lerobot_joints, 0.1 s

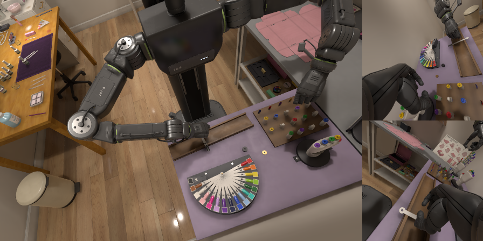R joints 81 50 -110 125 89 -37 -16, 328 -63 57, -16 1 -99, 6 100 0, 5, tips 14 26 91, 15 53 92, 5 36 62, -8 34 55, -18 33 50. L joints 112 87 -109 123 105 -56 -21, 416 283 210, 0 0 -100, -59 80 0, 7, tips 14 -25 91, 15 -53 92, 6 -36 63, -8 -34 55, -18 -33 50. Torso joints 693. Base. Camera 684 -107 809, -51 -2 -86, 30 93 -20
{"right_j1.pos": 81.1, "right_j2.pos": 49.6, "right_j3.pos": -110.0, "right_j4.pos": 124.9, "right_j5.pos": 88.6, "right_j6.pos": -37.3, "right_j7.pos": -15.6, "right_grip.pos": 7, "right_thumb_x.pos": 14.5, "right_thumb_y.pos": 26.4, "right_thumb_z.pos": 90.8, "right_index_x.pos": 14.7, "right_index_y.pos": 52.7, "right_index_z.pos": 92.0, "right_middle_x.pos": 4.9, "right_middle_y.pos": 36.2, "right_middle_z.pos": 61.9, "right_ring_x.pos": -8.5, "right_ring_y.pos": 34.2, "right_ring_z.pos": 54.9, "right_little_x.pos": -18.4, "right_little_y.pos": 32.5, "right_little_z.pos": 49.7, "left_j1.pos": 111.5, "left_j2.pos": 87.0, "left_j3.pos": -109.3, "left_j4.pos": 123.2, "left_j5.pos": 104.6, "left_j6.pos": -55.9, "left_j7.pos": -21.4, "left_grip.pos": 8, "left_thumb_x.pos": 14.4, "left_thumb_y.pos": -25.4, "left_thumb_z.pos": 90.7, "left_index_x.pos": 14.6, "left_index_y.pos": -52.9, "left_index_z.pos": 92.2, "left_middle_x.pos": 5.6, "left_middle_y.pos": -36.3, "left_middle_z.pos": 62.5, "left_ring_x.pos": -7.9, "left_ring_y.pos": -33.8, "left_ring_z.pos": 55.0, "left_little_x.pos": -18.3, "left_little_y.pos": -33.2, "left_little_z.pos": 50.2, "t1.pos": 693.5, "forward.pos": 0.0, "left.pos": 0.0, "turn_left.pos": 0.0}

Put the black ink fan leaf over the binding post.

{"right_j1.pos": 77.7, "right_j2.pos": 47.8, "right_j3.pos": -111.2, "right_j4.pos": 122.7, "right_j5.pos": 90.5, "right_j6.pos": -37.3, "right_j7.pos": -24.0, "right_grip.pos": 7, "right_thumb_x.pos": 14.5, "right_thumb_y.pos": 25.9, "right_thumb_z.pos": 90.9, "right_index_x.pos": 14.4, "right_index_y.pos": 52.6, "right_index_z.pos": 91.9, "right_middle_x.pos": 4.8, "right_middle_y.pos": 36.2, "right_middle_z.pos": 62.1, "right_ring_x.pos": -8.5, "right_ring_y.pos": 34.2, "right_ring_z.pos": 55.0, "right_little_x.pos": -18.2, "right_little_y.pos": 32.5, "right_little_z.pos": 49.8, "left_j1.pos": 111.5, "left_j2.pos": 87.0, "left_j3.pos": -109.3, "left_j4.pos": 123.2, "left_j5.pos": 104.6, "left_j6.pos": -55.9, "left_j7.pos": -21.4, "left_grip.pos": 8, "left_thumb_x.pos": 14.4, "left_thumb_y.pos": -25.5, "left_thumb_z.pos": 90.7, "left_index_x.pos": 14.4, "left_index_y.pos": -52.8, "left_index_z.pos": 92.1, "left_middle_x.pos": 5.6, "left_middle_y.pos": -36.3, "left_middle_z.pos": 62.2, "left_ring_x.pos": -7.8, "left_ring_y.pos": -33.7, "left_ring_z.pos": 54.5, "left_little_x.pos": -18.2, "left_little_y.pos": -33.2, "left_little_z.pos": 49.5, "t1.pos": 693.5, "forward.pos": 0.0, "left.pos": 0.0, "turn_left.pos": 0.0}
